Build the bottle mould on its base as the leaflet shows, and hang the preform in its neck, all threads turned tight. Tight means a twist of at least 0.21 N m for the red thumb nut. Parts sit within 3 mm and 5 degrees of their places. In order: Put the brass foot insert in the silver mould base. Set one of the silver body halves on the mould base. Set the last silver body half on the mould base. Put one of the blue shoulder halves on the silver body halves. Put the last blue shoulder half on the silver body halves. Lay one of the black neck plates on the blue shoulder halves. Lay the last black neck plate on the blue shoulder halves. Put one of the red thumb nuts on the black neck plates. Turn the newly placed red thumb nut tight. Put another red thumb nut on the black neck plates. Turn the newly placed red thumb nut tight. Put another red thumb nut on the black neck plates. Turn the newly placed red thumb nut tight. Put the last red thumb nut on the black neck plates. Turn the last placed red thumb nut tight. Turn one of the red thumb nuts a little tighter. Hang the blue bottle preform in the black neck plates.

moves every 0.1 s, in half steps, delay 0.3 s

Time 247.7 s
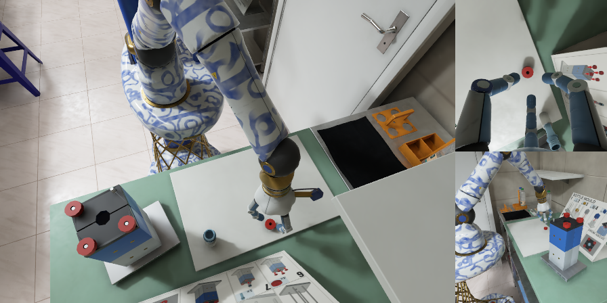C560 R535657293513598483447492416044t500470647i526515646m474515647e481544349

hold
R502516496508500508500
R505532493514500513500
R508542492517500516500
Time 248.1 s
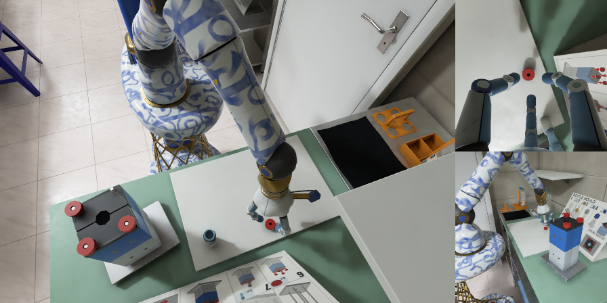C560 R535659293514597482447492416044t500470647i526515646m474515647e482546347

R506542496518500514500t500503500i498499500m503498500
R503540497515500511500t500505500i496498500m505497500
R501532498512500507500t500505500
R500518500t500505500i496498500m505497500
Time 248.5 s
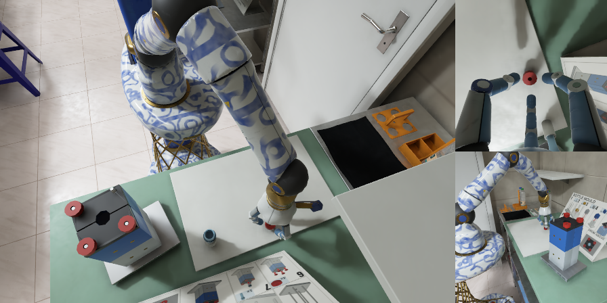C560 R536666292504600493447496415044t500470647i526515646m474515647e486552342

Rt500505500i496498500m505497500
Rt500505500i496498500m505497500
Rt500505500i496498500m505497500
Rt500505500i496498500m505497500
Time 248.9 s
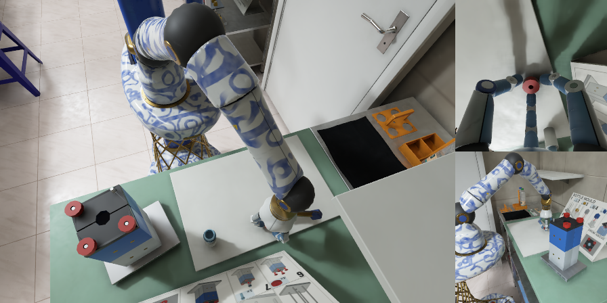C560 R536672292500600500447500415032t500476647i521512646m480512647e490560337

Rt500506497i493496497m508495496
Rt500517491i479488488m522487486
Rt500527483i467481475m534480473
Rt500530481i464480471m536479469
Ri465481472m536478469
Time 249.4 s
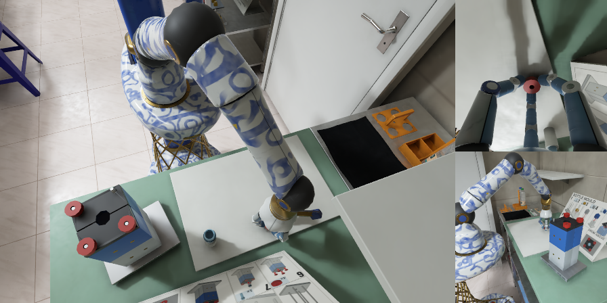C560 R536671292500600500447500415025t500480647i519511647m483510648e490560337

Rt500523487i470485480m531480476
Rt500519490i474487484m527482481
hold
Ri474488484
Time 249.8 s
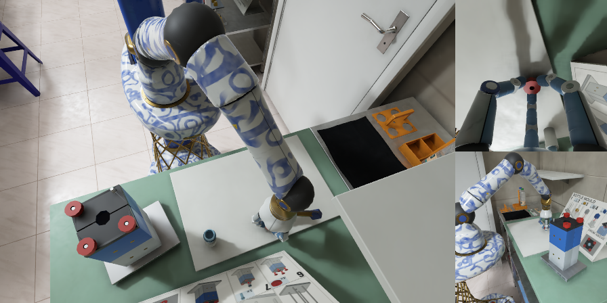C560 R536671292500600500447500415021t500483645i517509645m484511647e490560337

R498496499
R500480500493500497500
R499458502482498492500
R495428502470494489500
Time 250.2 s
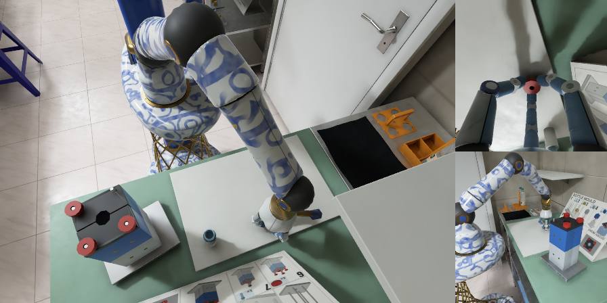C560 R536671292500600500447500415022t500482646i518509646m484510647e490560337

R485408500465484489500
R461400489471452501500
R436400481481422513500
R423410477484408521500t500523487i470487480m530480476
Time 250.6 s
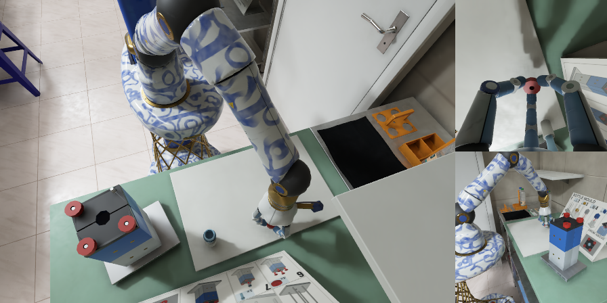C560 R536663292505599487449491415022t500482646i517509646m484510647e487551344

R419422480484404526500t500525485i467485476m533479472
R418430482485402528500t500528483i464483473m536477468
R417436485485402528500i465483473
R413438490485402528500
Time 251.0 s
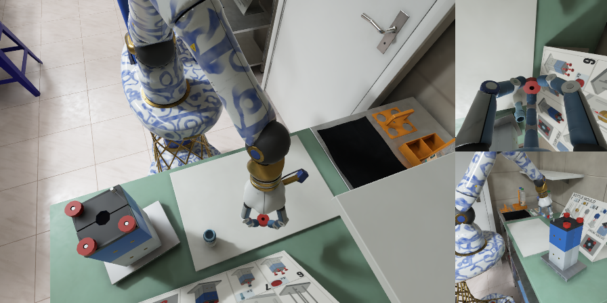C560 R524642288510596474496474404022t500482646i517509645m484510647e472537355

R413442495487404529500i465483474m536478469
R412444496488404532500
R410448500488404532500
R409450504491402531500
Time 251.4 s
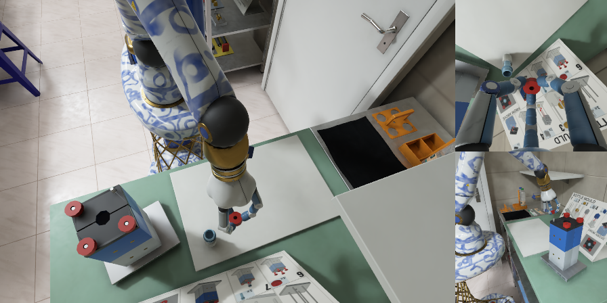C560 R506628286511595470566470431021t500482645i517510645m484510647e458531363

R407452507494404533500
R406454509497404531500
R408458514500404530500
R407460518504402530500
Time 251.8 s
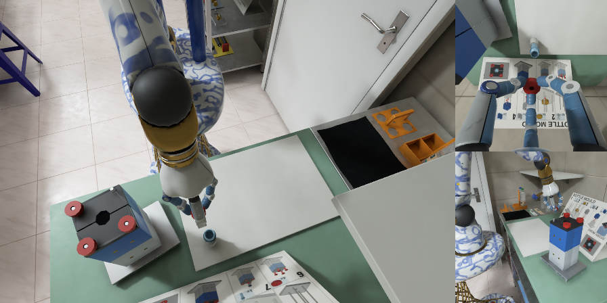C560 R487616286511595470599487496021t500482645i516510645m484510647e451527374

R406466520511402531500
R408474521517406527500e468506484
R414484521523414523500
R434498517523436517500
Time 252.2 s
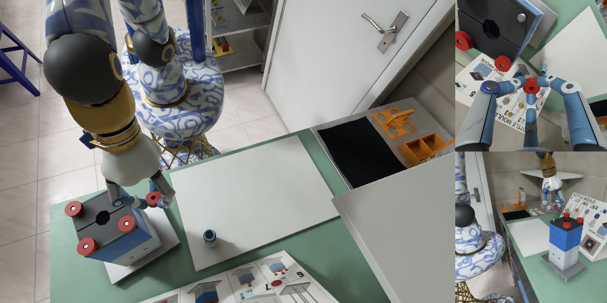C560 R467607289509597477577508564021t500482645i516510645m483510647e450525381

R460510511519458511500
R481510505513480506500
Rt500525485i468485477m535479471
Rt500520490i474489485m529483479
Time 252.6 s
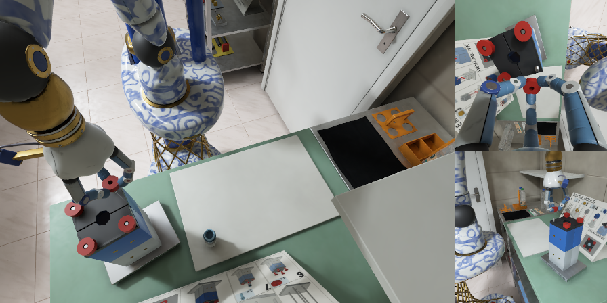C560 R449604294502600494524505597021t500482645i516510645m483510647e443527377

R502500501500500500500t500519490i474490485m528483479
R500500500m529483479
hold
R500500500
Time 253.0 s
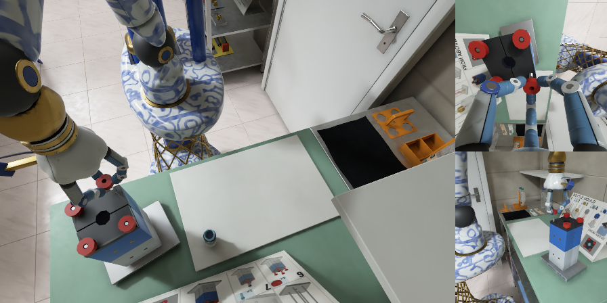C560 R447605295500600500515500599022t500482645i516510645m483510647e441528374

R498508499
R499514497
R497516497
R497516497
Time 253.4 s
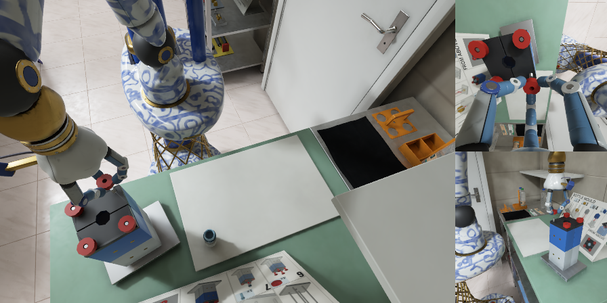C560 R447605295500600500515500599022t500482646i516511645m483510647e441528374

R500512500
R504510502i475488485m530483478
R504508502
R504508502
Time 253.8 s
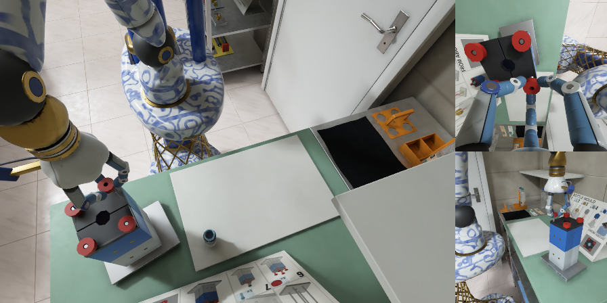C560 R446609294500600500515500599022t500482646i516511645m483510647e440528373

R502508501
R500506500
hold
hold
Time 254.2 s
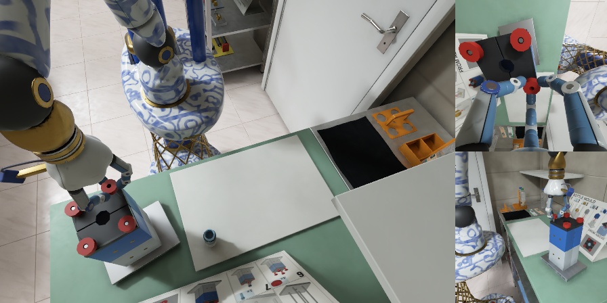C560 R447611295500600500515500599022t500482646i516510645m483510647e440528373

R500500500
hold
Rt499519490m531484477
R500502500
R498506499
R498506499
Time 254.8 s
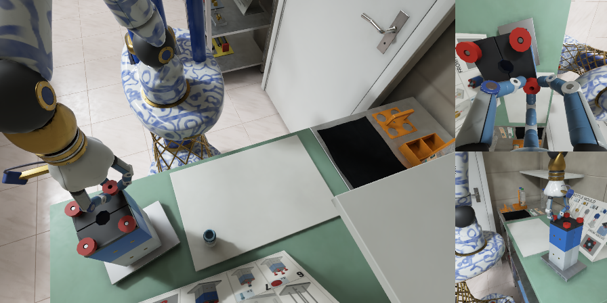C560 R447612295500600500515500599022t500482646i516510645m483510647e439529373

R500504500500508500500
R498504499500550500500t499521488i471487481m533481474
R498504499500594500500t499520490i472488483m531482476
R497504501500616500500t499523487i469487479m534480472
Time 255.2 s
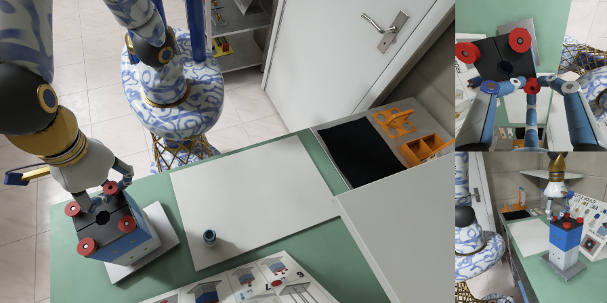C560 R447613295500600500516500599022t500482646i517510646m484510646e439529372

R497504501502620501500t499525485i466485476m536478468
R497504501503620499500t499526484i465484474m538478466
R497504501501620498500t499526484m537478467
R499504502500620500500t499526485
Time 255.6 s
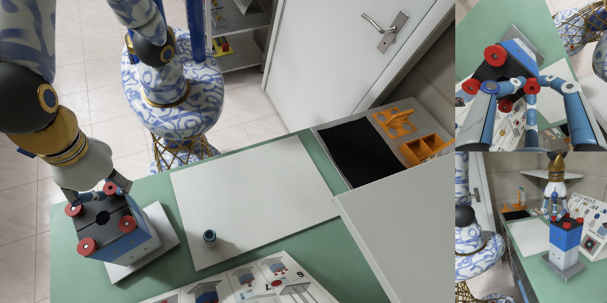C560 R447613295500600500575500566022t500482645i517510645m484510646e441528373

R499504502502620501500
R499504502503620499500
R500504500503622499500
R500504500502622501500
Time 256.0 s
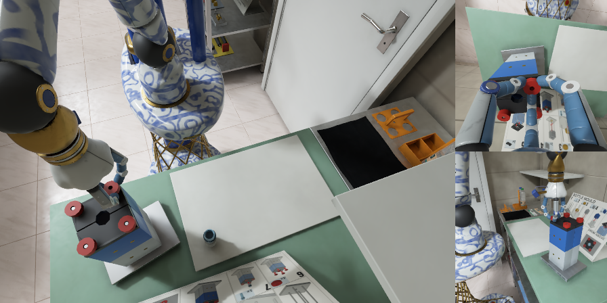C560 R447613295500600499599500483021t500483645i517509645m484511646e444528373

R500504500502620501500e500500500
R500504500500620500500
R500504500501620498500t499526485i464486474m536477468
R500504500501620498500
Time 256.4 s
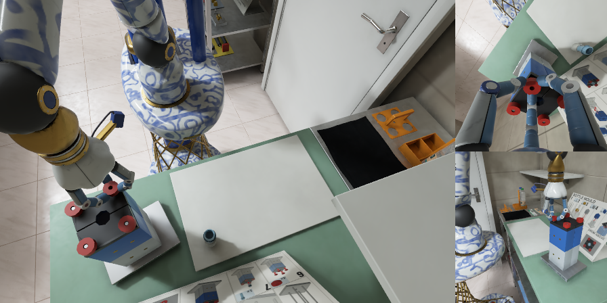C560 R447613295500600500548500412021t500483645i517509645m485511646e446528373

R500504500502620501500
R500504500502620501500
R500504500500620500500
R500504500500622500500
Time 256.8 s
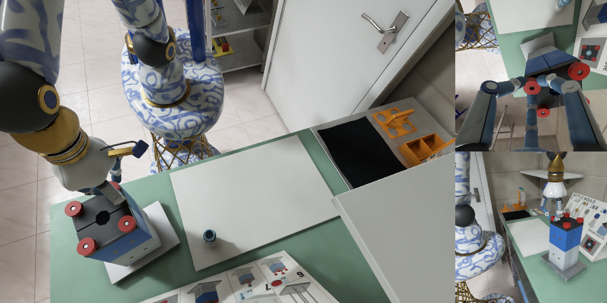C560 R447613295500600500462500408021t500482645i517509645m485511646e447527373

R501504498501622498500
R499504497501620498500
R498504499500620500500
R498504499502622501500t499526485i464487475m536477468
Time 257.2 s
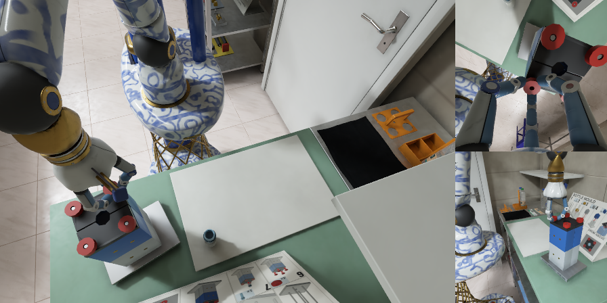C560 R447613295500600500404500472021t500482645i517509645m484510646e448527373

R498504499500622500500t500520489i471490482m529481478
R498504499500620500500t500507497i489496496m511493495e498500499
R498504499500612500500t500499500i501500500m501500500
R498504499500570500500t500499500i501500500m500501500
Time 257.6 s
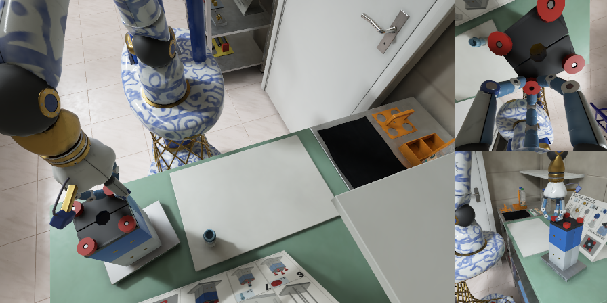C560 R447613295500600500419500558021t500482645i517509645m484510646e450528372

R500504500500526500500t500499500i502501500m500501500
Rt500498500i501501500m499501500
Rt500497500i502502500m498501500
Rt500497500i502502500m498501500
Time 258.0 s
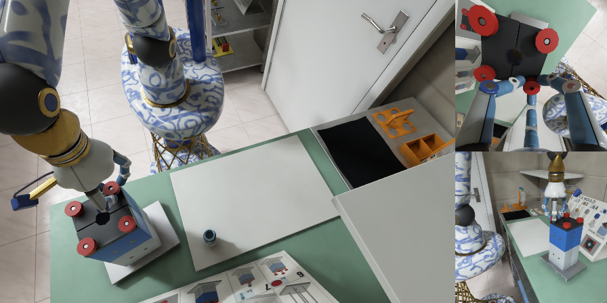C560 R447613295500600500470500595026t500480646i519510646m482512646e450527372

R500500500500492500500m498501499
R500500500500450500500m498501500
R500500500500406500500t500498500m498500500
R500498500500384500500i501501501
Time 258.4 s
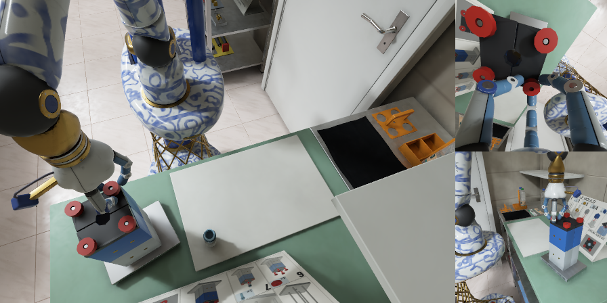C560 R447613295500600500470500595031t500477646i521511646m480513647e450528372

R500498500500382500500t500498501
R500498500500382500500
R500500500500380500500m499500500
R500500500498380499500
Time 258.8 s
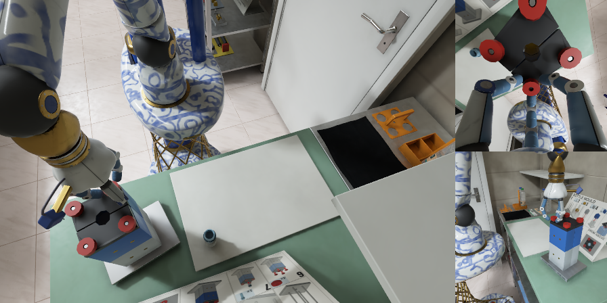C560 R447613295500600500416500554034t500475646i522512646m479513646e449528372

R498498499498382499500
R500498500500380500500
R500500500500380500500
R500500500500382500500
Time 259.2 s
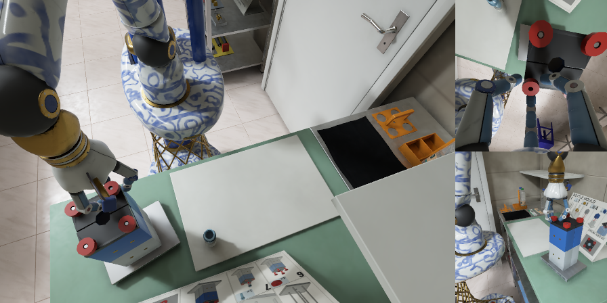C560 R447613295500600500405500468035t500474647i522513647m478513646e448528372

R499498502500382500500e488500501
R500498500500380500500
R498500499498380499500
R500500500498380499500
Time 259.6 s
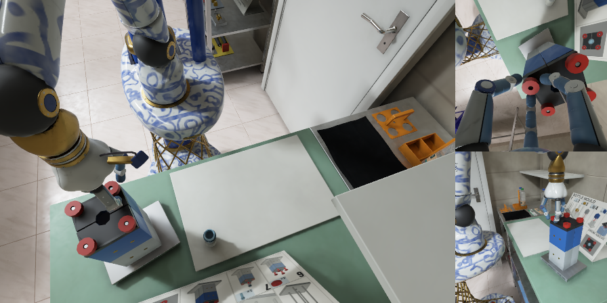C560 R447613295500600500466500406036t500474647i522513647m478513646e447528372

R500498500499380502500
R500498500499382502500
R500500500500382500500
R499500502500380500500
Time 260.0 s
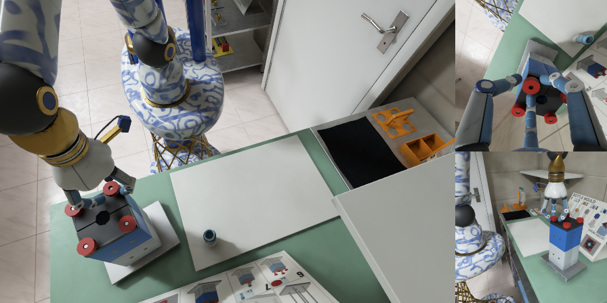C560 R447613295500600500552500415036t500474647i522513647m478513646e446528373

R500498500500380500500
R500498500500382500500e487502501
R500498500498380499500t500503500i497499500m502499500
R499498502497380501500t500506500i495498500m504498500
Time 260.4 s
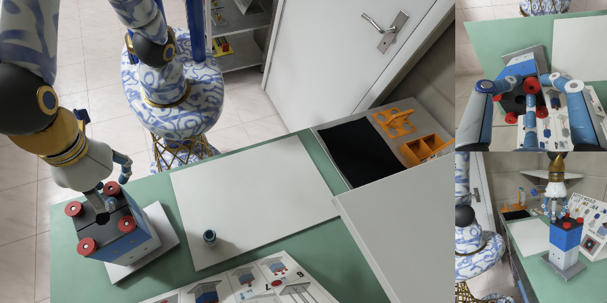C560 R447613295500600500599500488036t500474647i522513647m478513646e444528373

R499498502497380501500i495497500
R500498500500380500500t500506500i496497500m504498500
R500500500500398500500t500506500i496497500m501499500
R500500500500480500500t500503499i497498499m503499499
